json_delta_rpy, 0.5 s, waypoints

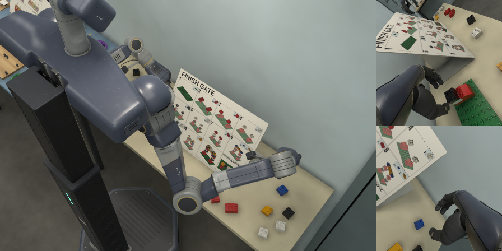R 378 -509 185, 4 -10 -99, 94 35 1, 40, tips 15 19 124, 24 74 125, 6 74 125, -10 40 66, -21 39 60. L 410 119 105, 16 0 -99, -6 100 -1, 42, tips 15 -18 124, 24 -75 125, 6 -75 125, -10 -40 63, -22 -39 56. Base. Camera -324 -727 1328, 44 41 -80, 68 -74 -1

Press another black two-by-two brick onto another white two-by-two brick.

{"right": {"position": {"x": -22.2, "y": -84.0, "z": -100.3}, "rotation": {"roll": -2.6, "pitch": -0.8, "yaw": -19.5}, "thumb": {"thumb_x": 0.1, "thumb_y": -0.1, "thumb_z": 0.0}, "index": {"index_x": 0.0, "index_y": -0.1, "index_z": 0.0}, "middle": {"middle_x": 0.0, "middle_y": -0.7, "middle_z": 0.0}, "ring": {"ring_x": -0.1, "ring_y": 0.1, "ring_z": -0.6}, "little": {"little_x": -0.2, "little_y": 0.0, "little_z": -0.3}}, "left": {"position": {"x": -7.2, "y": 73.3, "z": 104.0}, "rotation": {"roll": -2.9, "pitch": 4.7, "yaw": 9.4}, "thumb": {"thumb_x": 0.0, "thumb_y": -0.7, "thumb_z": 0.4}, "index": {"index_x": 0.0, "index_y": -0.3, "index_z": 0.0}, "middle": {"middle_x": 0.0, "middle_y": -0.7, "middle_z": 0.0}, "ring": {"ring_x": 0.0, "ring_y": -0.1, "ring_z": 1.9}, "little": {"little_x": 1.3, "little_y": 0.1, "little_z": 2.6}}}
